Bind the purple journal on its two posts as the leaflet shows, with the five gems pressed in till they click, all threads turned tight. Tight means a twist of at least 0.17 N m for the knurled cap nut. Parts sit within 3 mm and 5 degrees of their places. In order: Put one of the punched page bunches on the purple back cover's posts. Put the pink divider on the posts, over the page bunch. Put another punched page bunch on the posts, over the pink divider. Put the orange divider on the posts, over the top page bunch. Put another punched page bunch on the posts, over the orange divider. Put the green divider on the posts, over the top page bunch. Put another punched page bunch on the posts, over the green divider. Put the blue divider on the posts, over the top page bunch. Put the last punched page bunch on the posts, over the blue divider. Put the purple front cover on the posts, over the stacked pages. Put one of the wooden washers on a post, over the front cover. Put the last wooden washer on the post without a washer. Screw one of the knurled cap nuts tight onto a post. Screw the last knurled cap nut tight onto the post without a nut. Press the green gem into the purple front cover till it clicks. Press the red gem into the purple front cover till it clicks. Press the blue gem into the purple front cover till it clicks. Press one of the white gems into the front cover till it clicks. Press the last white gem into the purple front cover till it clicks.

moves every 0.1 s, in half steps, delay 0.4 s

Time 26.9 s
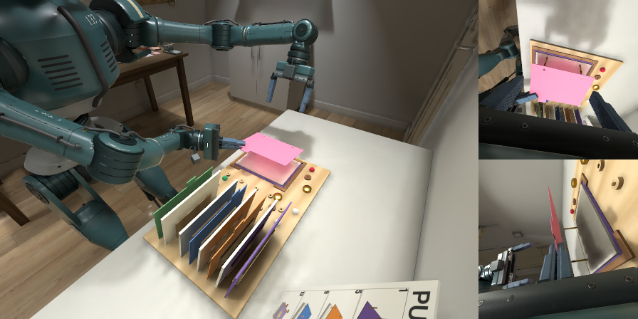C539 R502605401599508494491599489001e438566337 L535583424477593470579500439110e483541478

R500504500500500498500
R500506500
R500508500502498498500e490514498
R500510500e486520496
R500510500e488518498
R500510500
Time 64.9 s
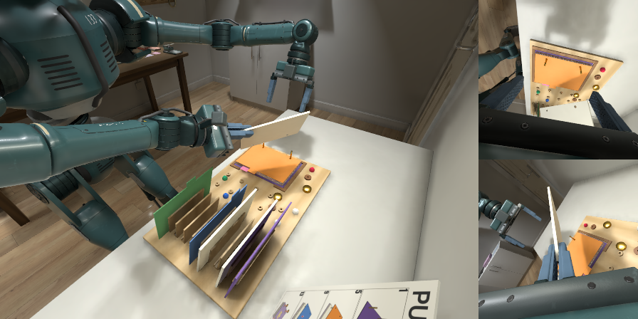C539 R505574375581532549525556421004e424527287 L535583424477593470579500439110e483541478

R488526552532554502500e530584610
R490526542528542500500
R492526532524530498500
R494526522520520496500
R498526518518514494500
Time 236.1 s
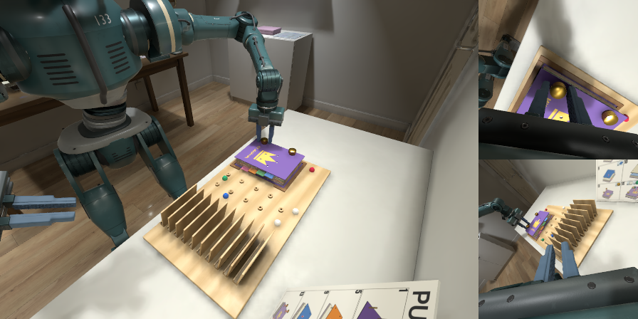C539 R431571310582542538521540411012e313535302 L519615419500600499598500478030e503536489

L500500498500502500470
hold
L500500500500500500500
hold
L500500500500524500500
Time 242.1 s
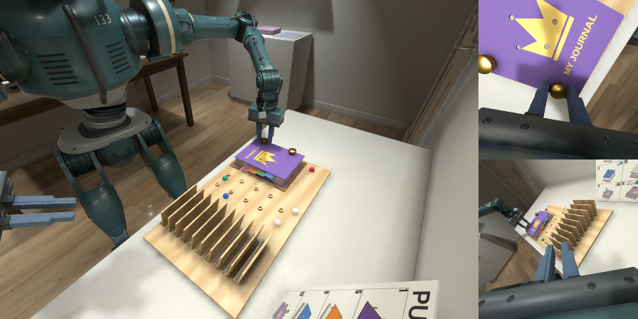C539 R431571310582542538521540411012e313535302 L519615419499600498407500538030e502536489

L500500500502422500500
L500500500502462500500e504492498
hold
hold
hold
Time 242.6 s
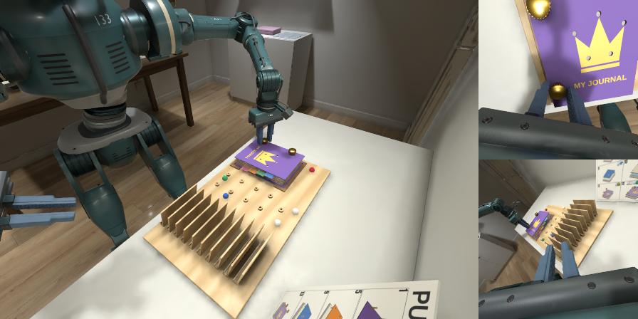C539 R431571310582542538521540411012e313535302 L519615419499600498416499446030e502537489

L500500500500500500470
hold
hold
hold
L500500500500518500500
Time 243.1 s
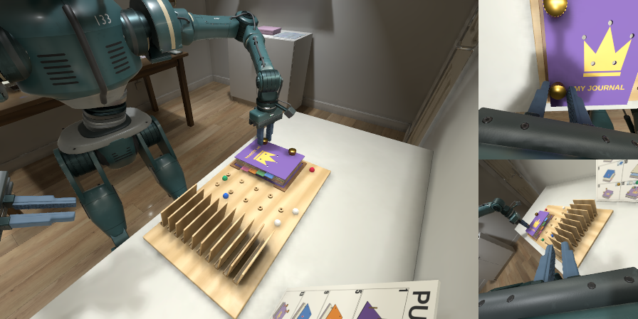C539 R431571310582542538521540411012e313535302 L519615419499600498421499438030e503536489

L500500500498548500500
L500500500498570500500
L500500500498578500500
L500500500500578500500
L500500502500576500500
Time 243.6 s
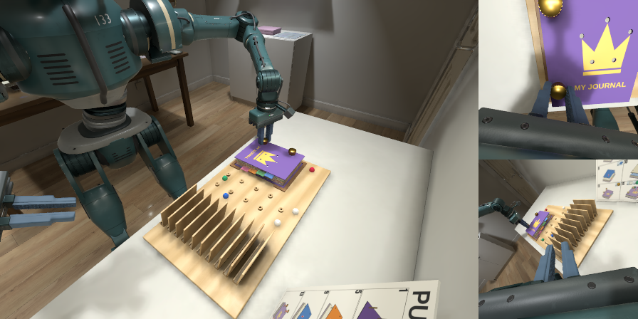C539 R431571310582542538521540411012e313535302 L519615419499600499416499446024e503536489

L500500502500560500500
L500500500500530498500
hold
hold
L500500500498538500500
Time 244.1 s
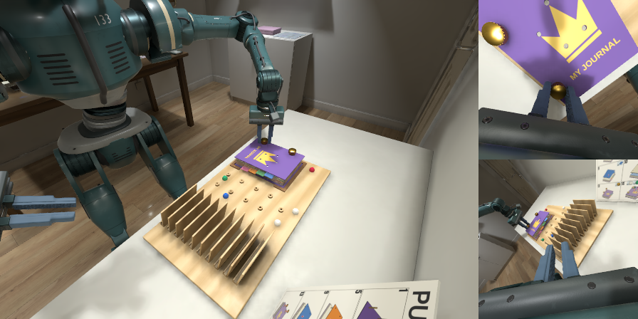C539 R431571310582542538521540411012e313535302 L519615419499600499401499513024e503536489

L500500500498574500500
L500500500500586500500
L500500500500582500500
L500500500500550500500
L500500500500520500500
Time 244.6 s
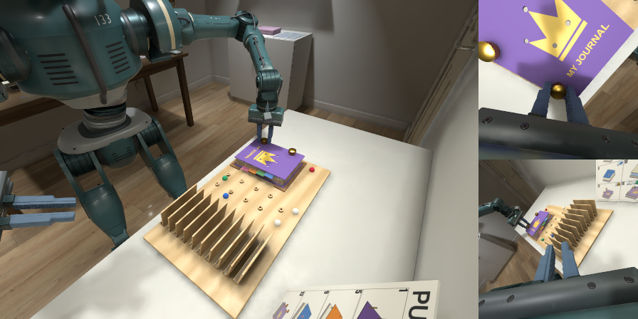C539 R431571310582542538521540411012e313535302 L519615419500600498407500538025e503536489

hold
hold
L500500500500500500510
L500500500500500500508
hold
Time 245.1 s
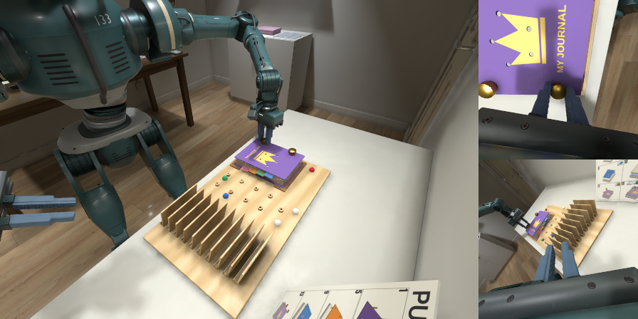C539 R431571310582542538521540411012e313535302 L519615419499600499435500576024e503536489

hold
L500498500
L500488500
L498474498
L488456486500494500500
L474448470500486500500
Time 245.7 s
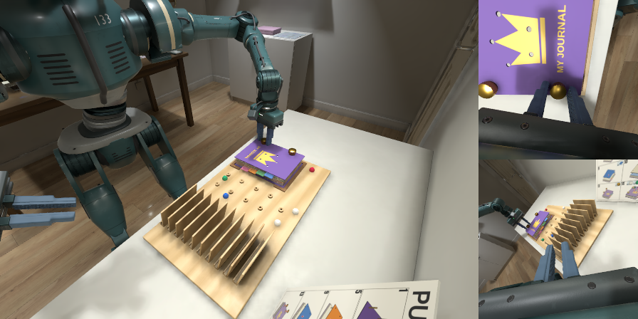C539 R431571310582542538521540411012e313535302 L519615419499600499435500576032e503536489

L452466448500476500500
L434490430502468500500
L426500420502464500500
L424500420502462500500
L424500420502462500500
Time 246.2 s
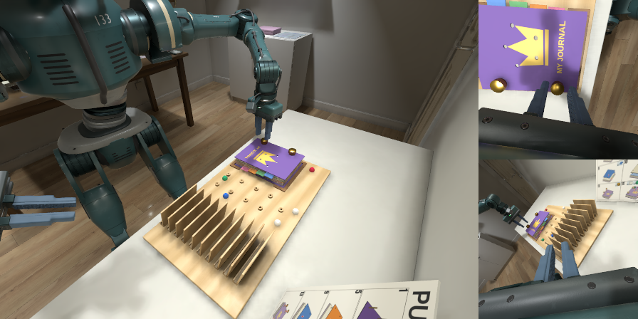C539 R431571310582542538521540411012e313535302 L516606416500600499431501572032e503535488

L428504422502464500500
L434514430502468500500
L446526444500472500500
L468538468500484500500
L488546488500494500500
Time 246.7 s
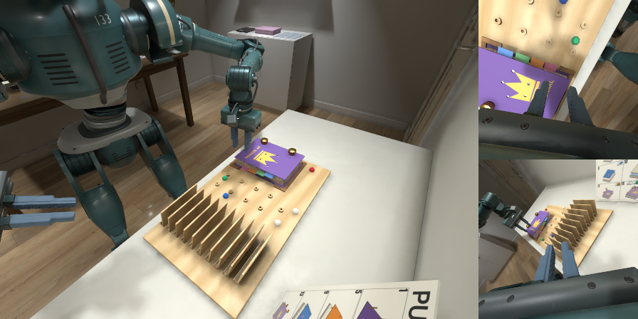C539 R431571310582542538521540411012e313535302 L496605395500600500411500545032e508557469

L498538498
L500524502
L502510500
hold
hold
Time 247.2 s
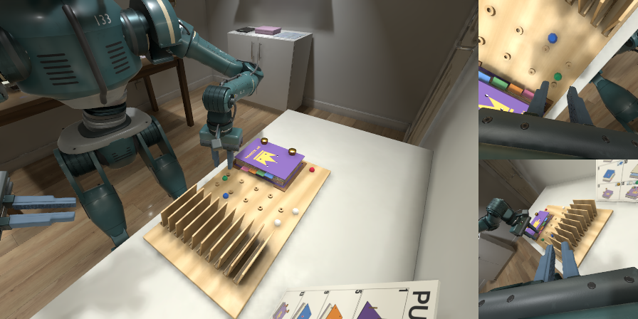C539 R431571310582542538521540411012e313535302 L485613382500600501403500526032e506570453

hold
L500506500500504500492
L500514500500506500500
L500522500500506500500
L500528500500506500500
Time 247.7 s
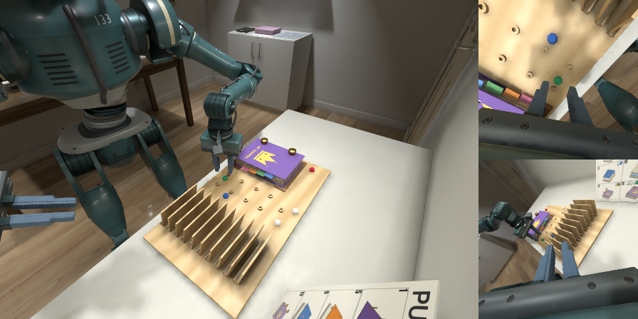C539 R431571310582542538521540411012e313535302 L485616382500600500403500526032e505570454

L500528500
L500524500
L500516500
hold
L500502500
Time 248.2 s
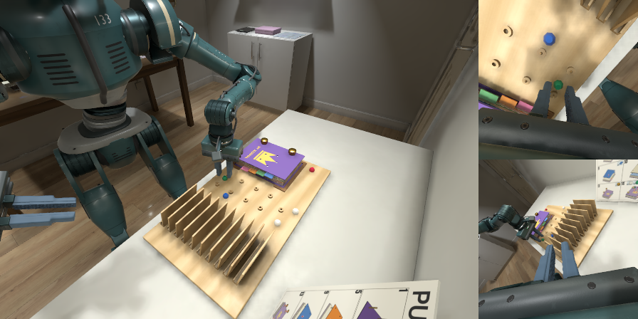C539 R431571310582542538521540411012e313535302 L485621382500600500405500531024e504571455

hold
hold
hold
L500500500500500500476
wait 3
L500492500
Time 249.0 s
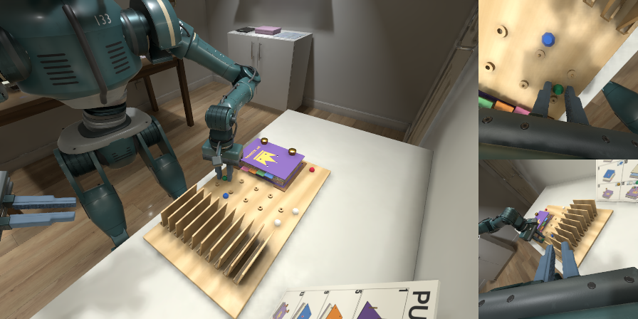C539 R431571310582542538521540411012e313535302 L485624382500600500405500531024e503572455

L500480500
L500460500
L500438500
L516428506
L542432516500498500500
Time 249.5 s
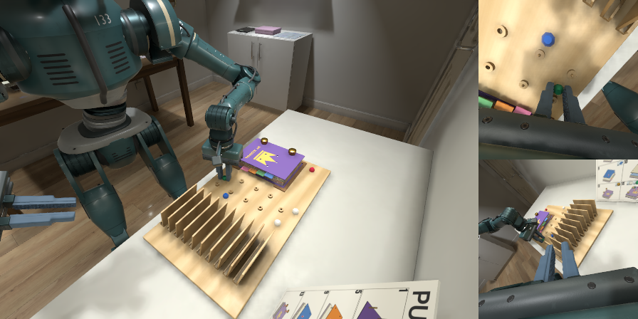C539 R431571310582542538521540411012e313535302 L485624382500600500405500531017e504572455

L568452526
L588478536500498502500
L600496540498496502500
L604500542498496500500
L602500542498496498500
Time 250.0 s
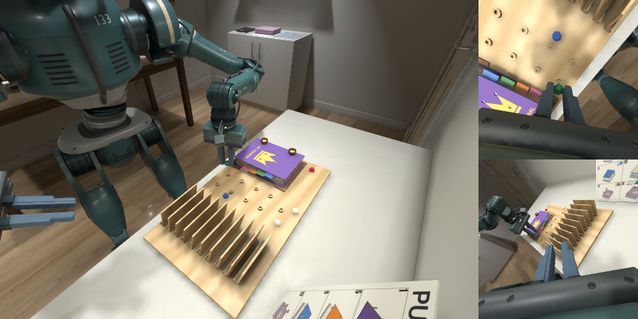C539 R431571310582542538521540411012e313535302 L489608384500600500405500530017e507566456

L600502540498496500500
L582514534500496500500
L550532520
L522540508
L506532502
